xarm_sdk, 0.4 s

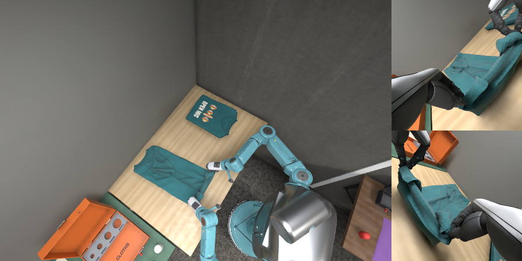R 528 -126 148, 8 2 -100, 97 23 8, 0, tips 15 38 125, 21 52 126, 6 53 127. L 538 103 147, 8 -2 -100, -96 25 -8, 0, tips 16 -39 125, 22 -53 126, 6 -50 125. Base. Camera 468 173 1385, 20 -37 -91, -89 -45 -2
right.set_servo_cartesian([528.3, -126.3, 147.8, 175.4, 0.2, 103.3])
right.set_gripper_position(0)
right.move_thumb(15.4, 38.3, 125.3)
right.move_index(21.2, 52.3, 126.1)
right.move_middle(5.9, 53.0, 126.5)
left.set_servo_cartesian([538.4, 103.1, 147.4, -175.5, -0.2, -104.7])
left.set_gripper_position(0)
left.move_thumb(15.5, -39.3, 125.5)
left.move_index(21.7, -52.6, 126.3)
left.move_middle(6.5, -50.1, 125.4)
base.move(0.0, 0.0, 0.0)

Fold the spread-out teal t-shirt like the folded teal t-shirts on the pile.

right.set_servo_cartesian([576.4, -130.0, 163.3, 173.6, 0.0, 103.3])
right.move_thumb(21.0, 82.6, 99.7)
right.move_index(18.3, 23.3, 109.8)
right.move_middle(4.8, 36.4, 117.1)
left.set_servo_cartesian([587.4, 106.0, 163.6, -173.5, -0.1, -104.7])
left.move_thumb(21.0, -83.6, 99.6)
left.move_index(17.8, -21.8, 109.6)
left.move_middle(4.7, -37.4, 117.8)
base.move(0.0, 0.1, 0.0)
